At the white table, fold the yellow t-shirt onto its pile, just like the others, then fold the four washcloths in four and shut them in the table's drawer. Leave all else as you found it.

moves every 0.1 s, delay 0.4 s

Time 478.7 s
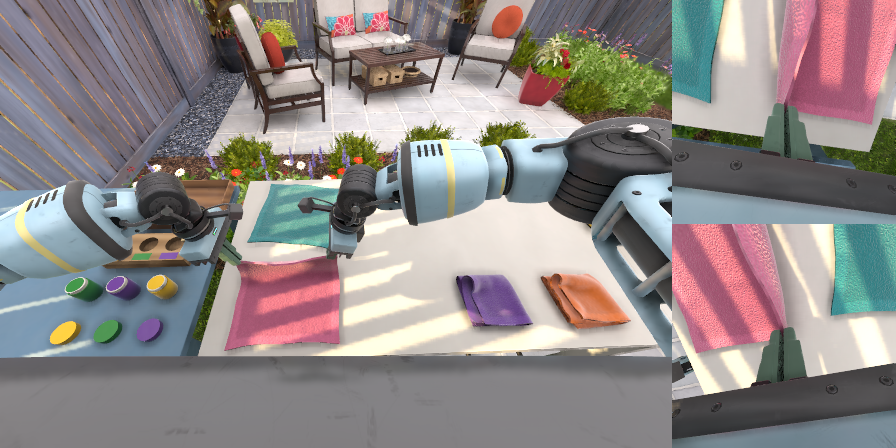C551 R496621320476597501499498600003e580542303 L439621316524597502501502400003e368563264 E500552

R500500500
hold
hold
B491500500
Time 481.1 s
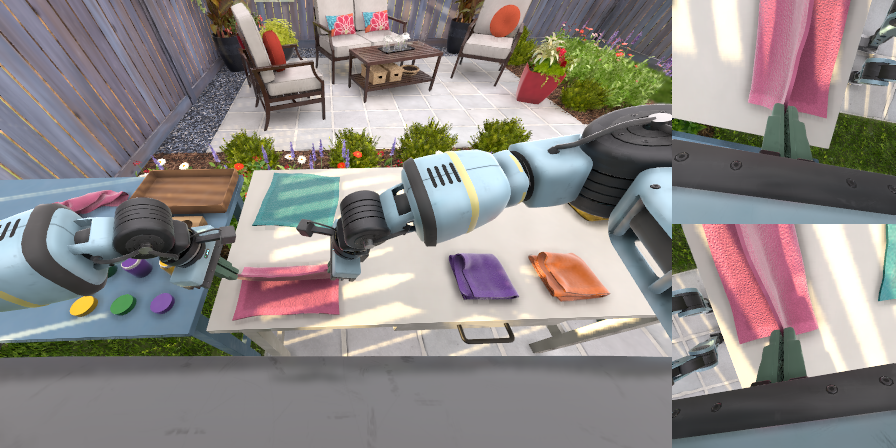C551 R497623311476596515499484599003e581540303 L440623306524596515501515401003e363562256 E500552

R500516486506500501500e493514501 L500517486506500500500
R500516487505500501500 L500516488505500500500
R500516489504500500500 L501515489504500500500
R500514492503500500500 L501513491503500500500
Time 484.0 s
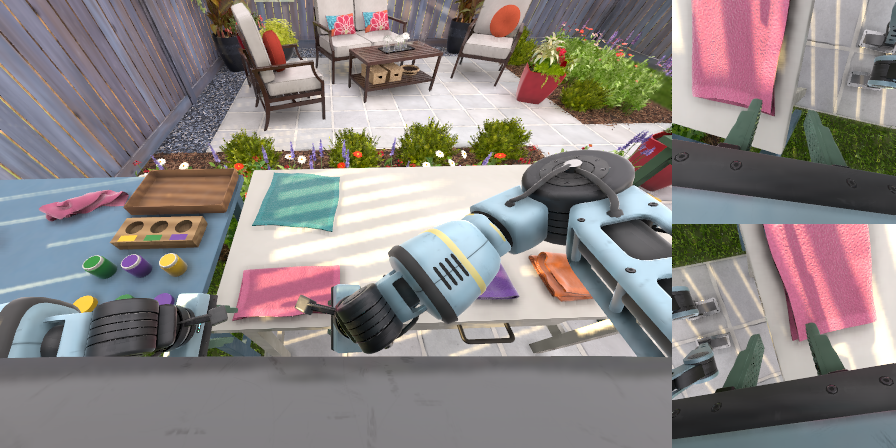C551 R498634290475594523499476597048e577550303 L440632286524594524501524403048e358563244 E500552

R501498502
hold
hold
hold
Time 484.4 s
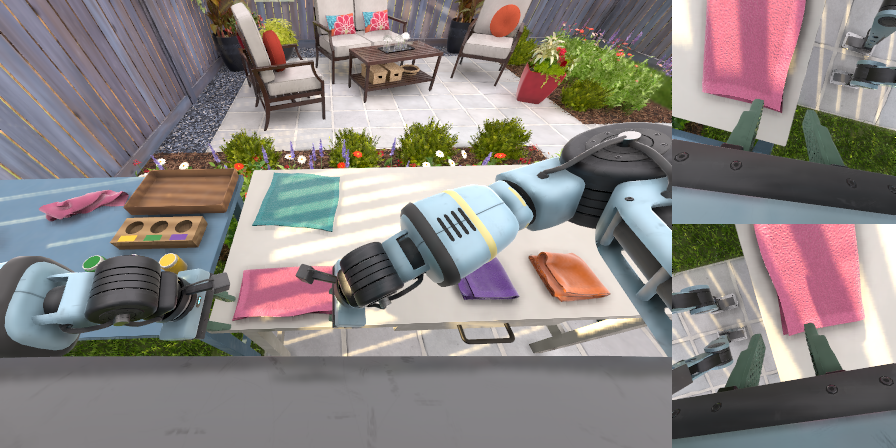C551 R498626294476596512499488599045e581544303 L441626290521597515511513401045e360562250 E500552

hold
R507496505499500499500 L506498505500493501500
R515491510497500499500 L512496510499486502500
R521490513497500499500e522487493 L517494513498483502500
R524492513497500499500e524487492 L519495513498483502500
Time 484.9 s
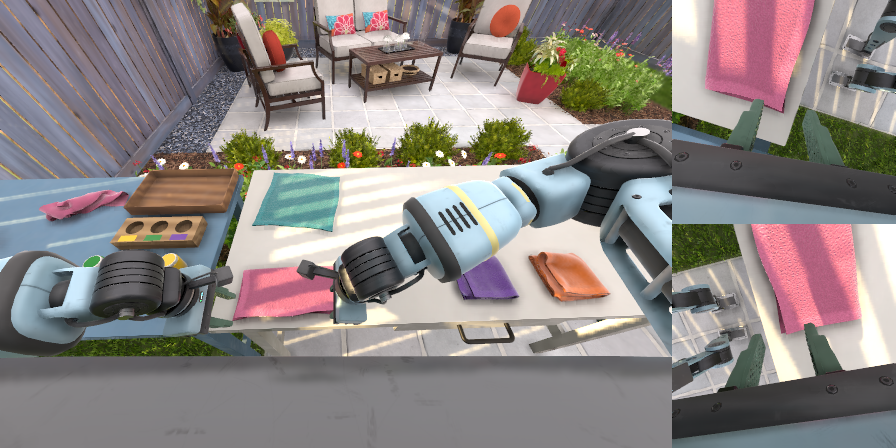C551 R499626294476596512499488599045e581544303 L441626290521597515512512402045e360562250 E500552

R527493513497500499500e526489490 L522496513498482503500
R529494513497500499497e529492488 L524497512498483503500
R530493514497500499500e528492487 L526496512498483502500
R530495514497500499500e526494487 L527498510498483502500
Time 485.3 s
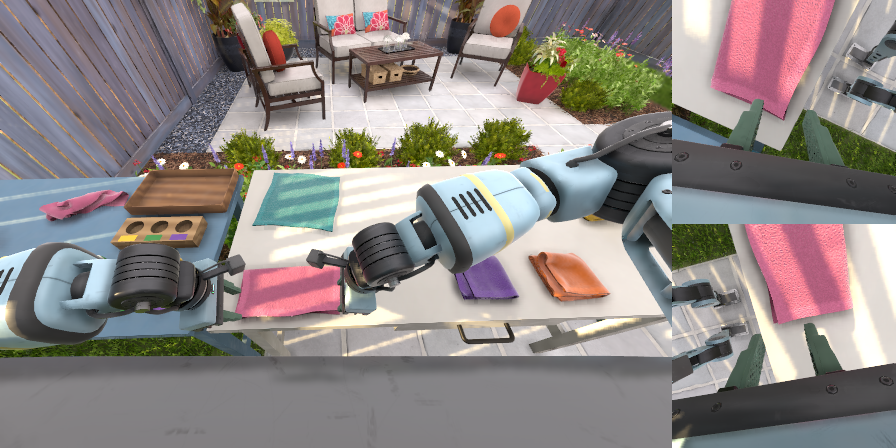C551 R505623298477597508499491600045e590539300 L446624295515597517531511406045e367568261 E500552

R529496514498500499500e524495487 L527498510498483502500
R527496514498500499500 L526498509499483502500
R525496515498500499500 L525499508499483503500
R524496516498500499497 L525500508498483502500
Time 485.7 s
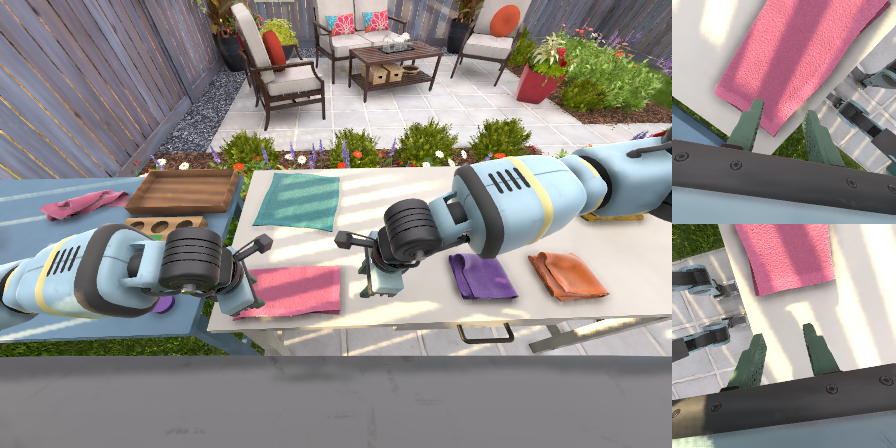C551 R518620304478598504499496600042e602536295 L457623300507598516555510417045e380574275 E500551

R523497518 L526501507498482501500e533503519
R523497521500500500500 L527502506498483502500e533493521
R524497524 L530503507498483502500e534487523
R525497525501500500500 L531503507498483501500e535489519
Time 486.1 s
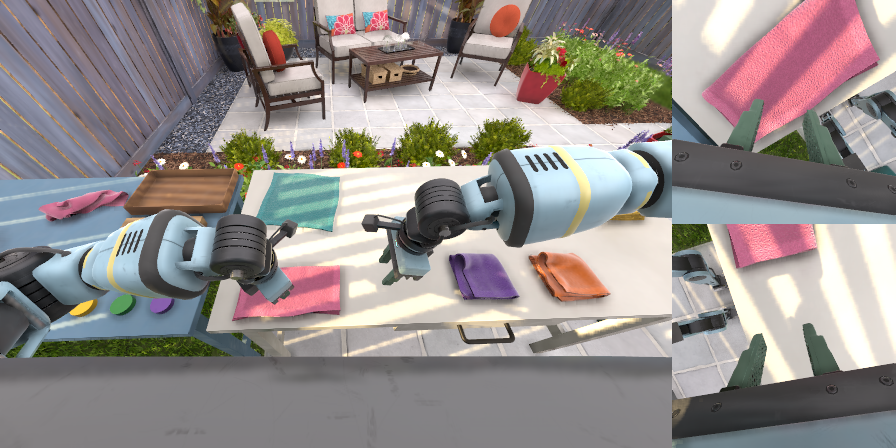C551 R530618310479598501499499600042e610534289 L469622303499599515574511433045e396579284 E500552

R525499525 L531505506498483501500e536490516
R523497525501500500497 L530505506498483502500e536493513
R520498523501500500500 L529506505498483502500e535501508
R518499520 L527507503498483501500e531505504
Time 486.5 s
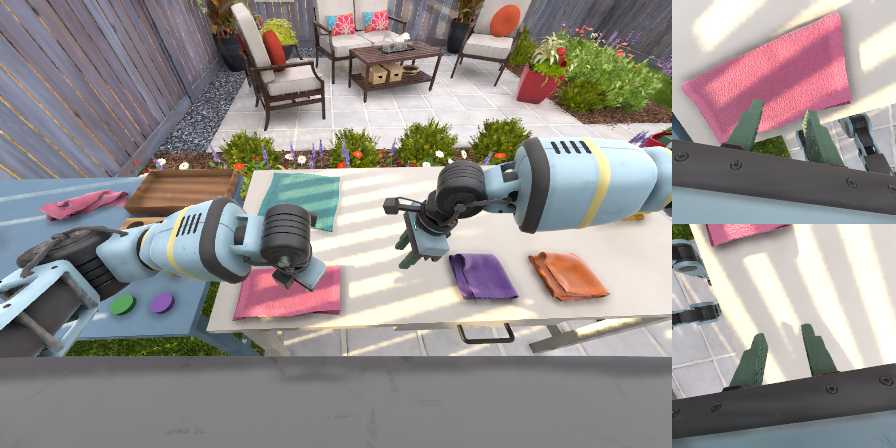C551 R540617320479598500499499600039e615535285 L481623307493599511588511455045e411575293 E500552

R514499515501500500500 L522508502498483501500e525500503
R510499511 L517510502498484501500e521496503
R505499507501500499500 L512512501499488501500e515499501
R502500503 L508516500499493501500
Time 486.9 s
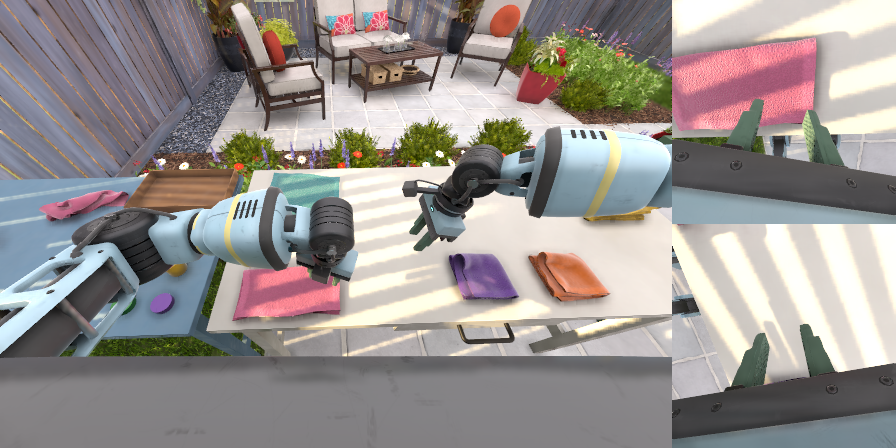C551 R550616330479598501499498600036e617536284 L494626309488599505597512479045e426575297 E500552

R500500501501500500500 L504518500500497501500
L502515500
L500509500
hold
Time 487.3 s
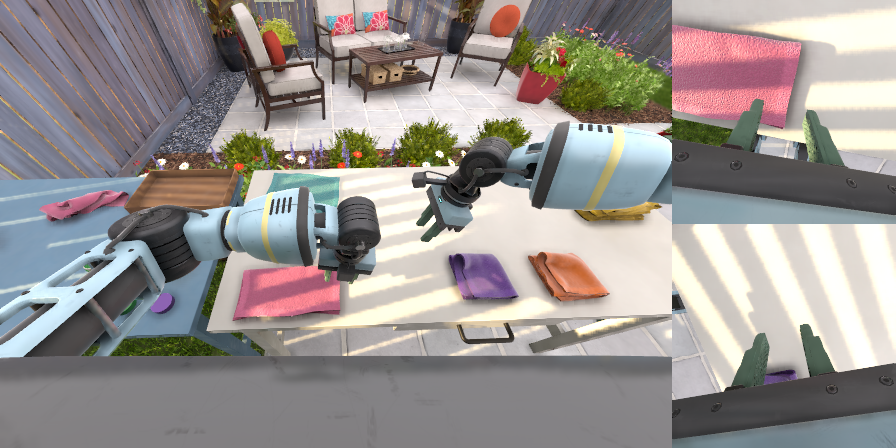C551 R553616334479598502499497600036e618536284 L501631310486599500599514499045e433575298 E500552

hold
hold
L499503500
L497507501
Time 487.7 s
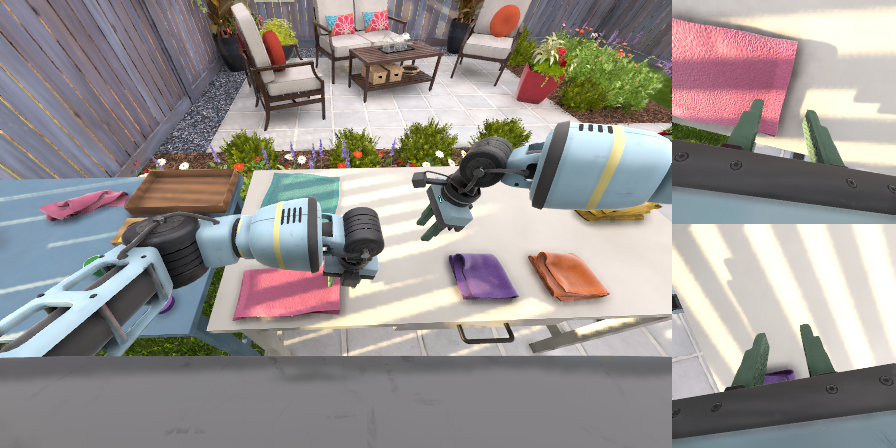C551 R554616335479598503499496600036e618536283 L501636310485599500599515501045e434577297 E500552

L496511502
L496513502
L498513501
L499511500
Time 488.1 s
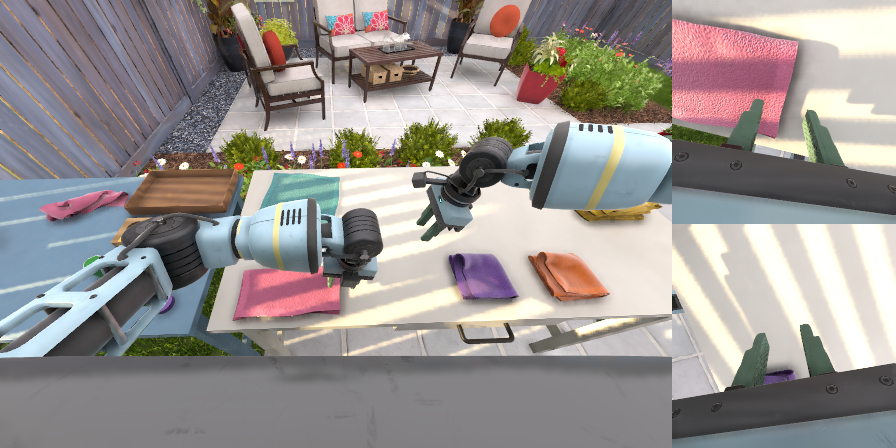C551 R554616335479598503499496600036e618536283 L501638310485599500599515500045e434577297 E500552

L500508500
L500506500500499500496
L499503500
L497502500500500500493
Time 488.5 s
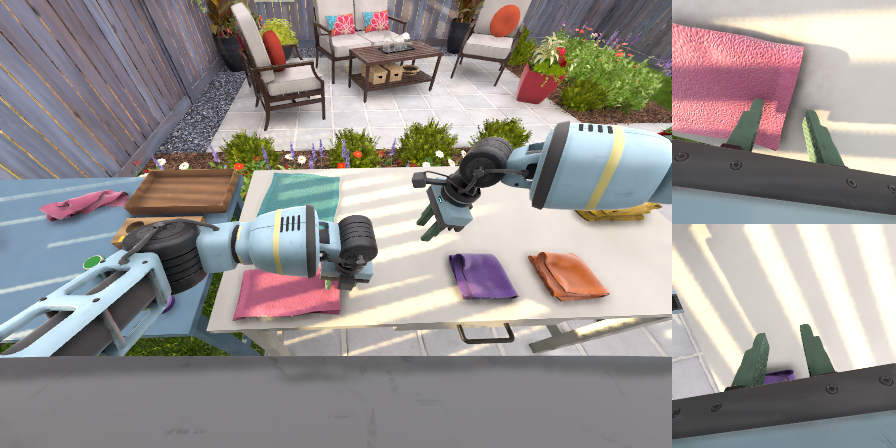C551 R554616335479598503499497600036e618536283 L500643311485599500599515500045e433580296 E500552

L496501500
L495501500500500500496
L495501500
L496501500500500500495
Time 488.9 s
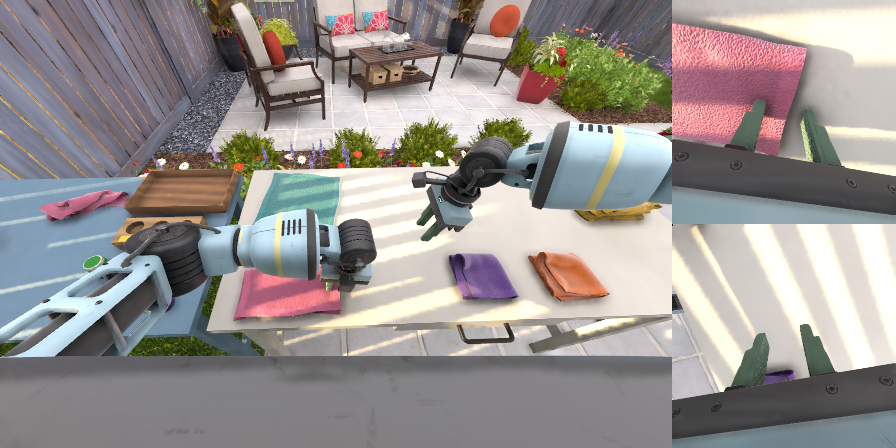C551 R554616335479598503499496600036e618536283 L499645311485599500599515501035e433580296 E500552

L497502500
L497502500500500500495
L496502500
L496502500500500500494
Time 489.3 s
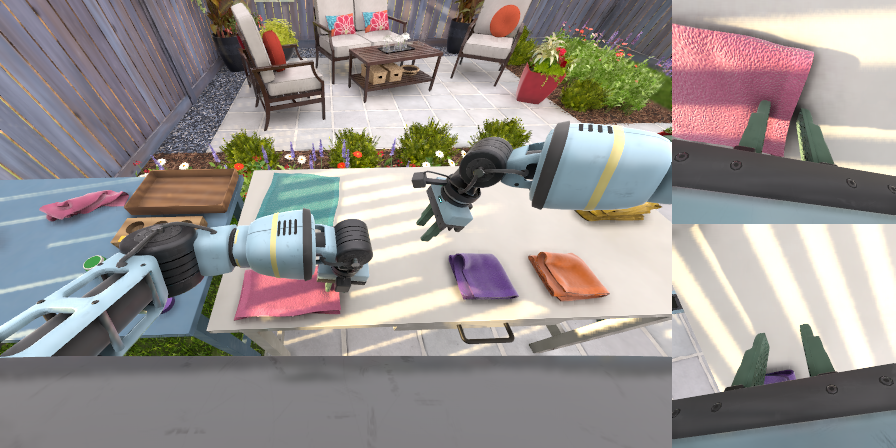C551 R554616335479598503499496600036e618536283 L497645310485599500599515501026e431580295 E500552

L496503500
L495503500
hold
hold
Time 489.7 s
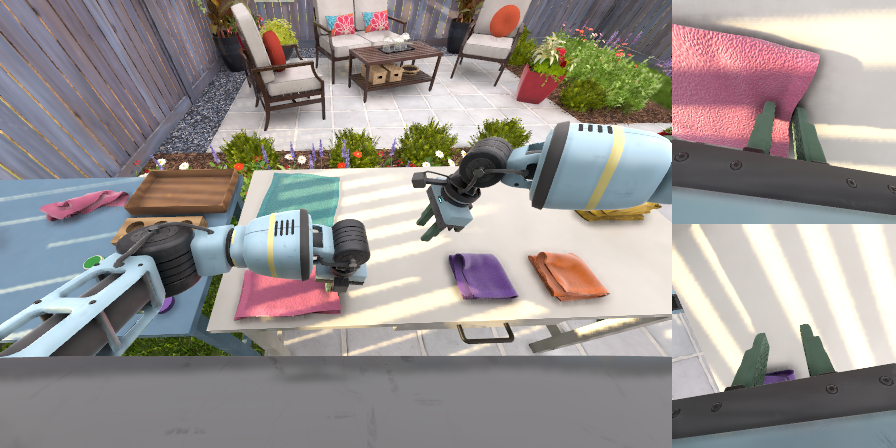C551 R554616335479598503499496600036e618536283 L496645310485599500599515501017e430580295 E500552

R500500500 L498503501499500500494
hold
L499503500500500500496
hold
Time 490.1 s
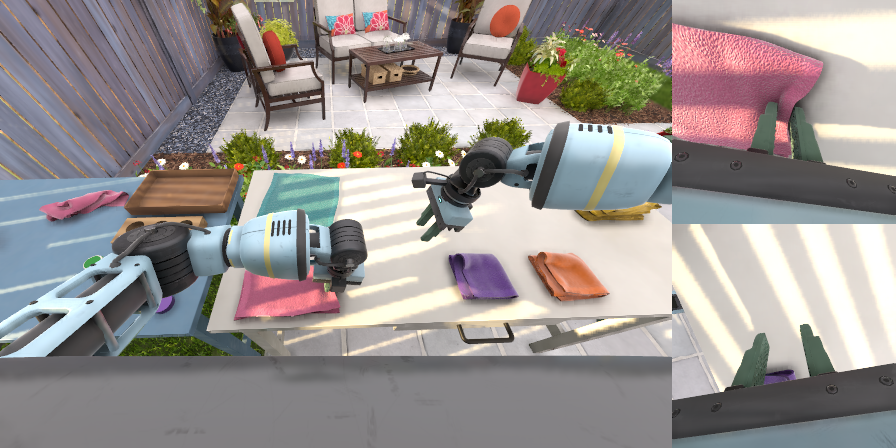C551 R554616335479598503499497600036e618536283 L495645310485599500599515501016e429580295 E500552

L500503500500500500497
hold
hold
hold
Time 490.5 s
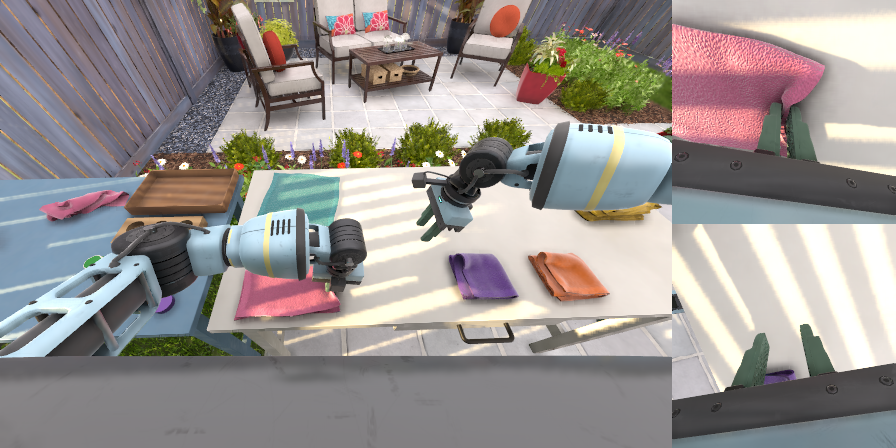C551 R554616335479598503499496600036e618536283 L495644311485599500599515501008e429580295 E500552

L500503500500500500497
L500503500500500500504
L500503500500500500504
hold
hold
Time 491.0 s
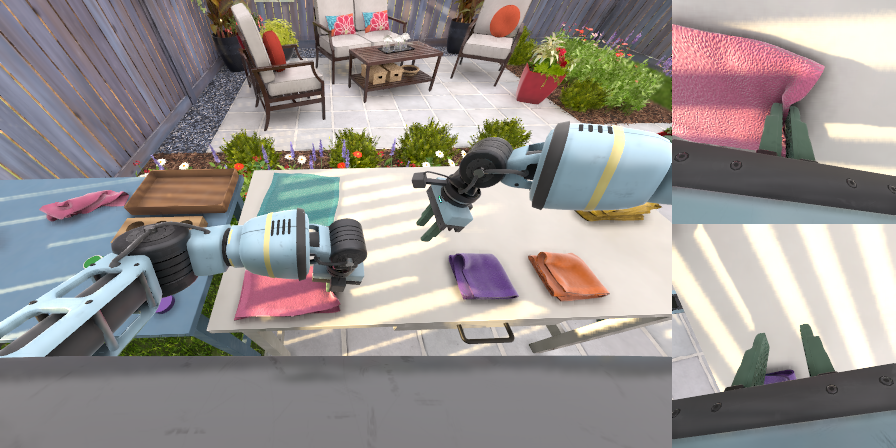C551 R554616335479598503499496600036e618536283 L495644311485599500599515501005e429580295 E500552

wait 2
L499498500500500499500
L498492500
L495484501500500499500
R500500500 L493478500500500498500
L491476500
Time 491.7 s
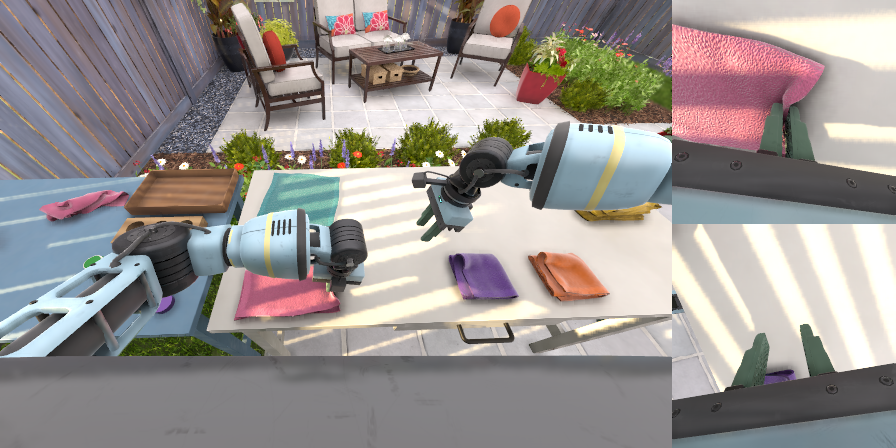C551 R554616335479598503499496600036e618536283 L495644310485599500599515500005e429580296 E500552

L488478500500500498500
L489482500
L492488500499500499500
L496494500
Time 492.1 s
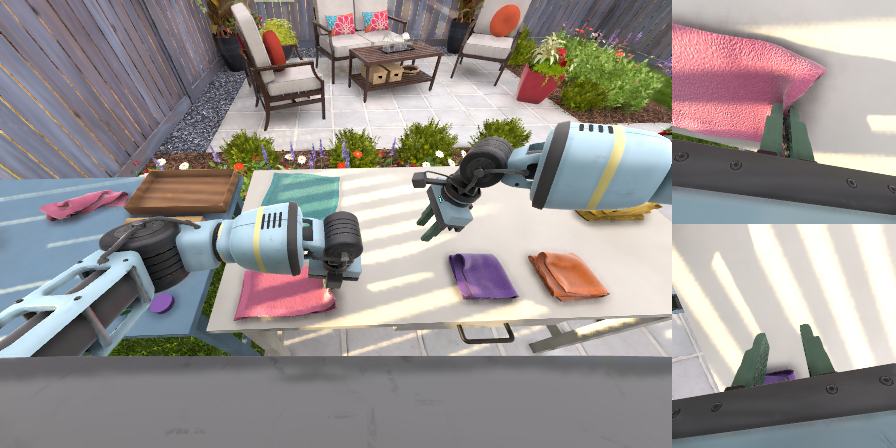C551 R554616335479598503499496600036e618536283 L493637310487599500599513501005e424576296 E500552

hold
hold
hold
hold
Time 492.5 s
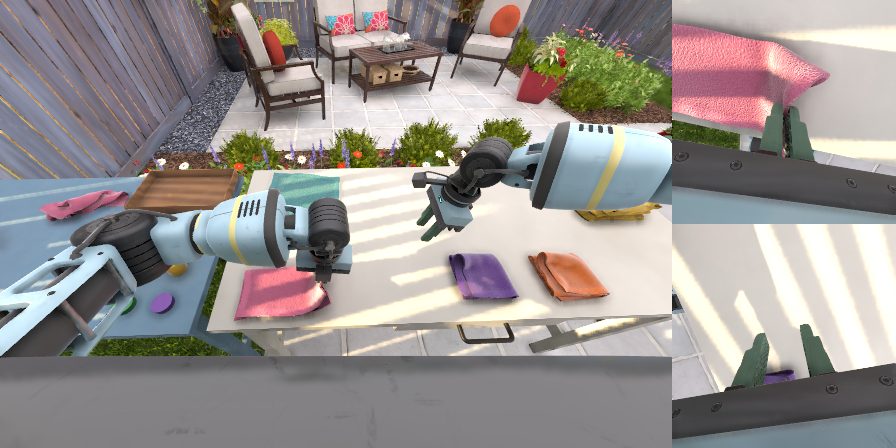C551 R554616335479598503499496600036e618536283 L489630310490599500599510500005e419574296 E500552

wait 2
L496495500500500499500
L491490500500500498500
L485485499500499497500
L482482498500500496500
L480483498500500496500
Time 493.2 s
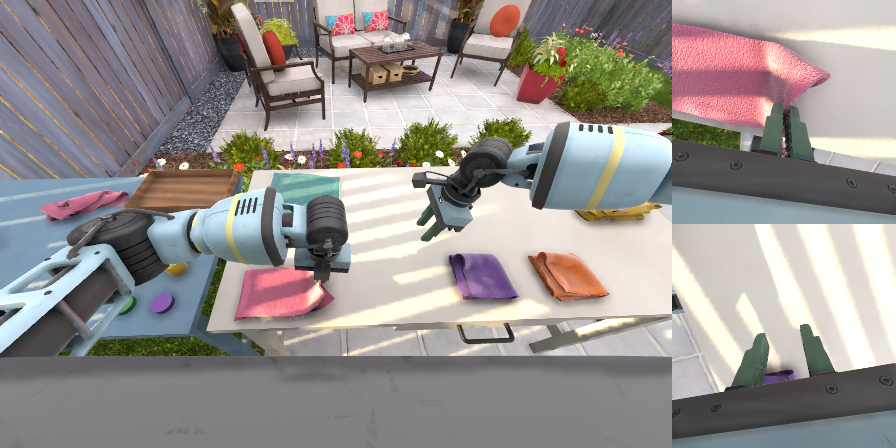C551 R554616335479598503499497600036e618536283 L488629310490599500599510500005e418574296 E500552

L479486498500500496500
L478491498500500495500
L478496498500500495500
L477499498499500493500
